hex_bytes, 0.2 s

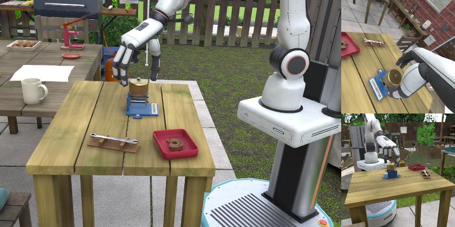R -86 357 1095, -2 100 -1, -81 -2 -58, 95, tips 21 8 177, 34 124 178, 9 124 178, -14 57 94, -30 55 84. Base. Camera 477, 2 40 91, 100 -6 0

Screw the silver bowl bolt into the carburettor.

8077FE7338008008004E2800800800800800800800800800800800800800800800800800800
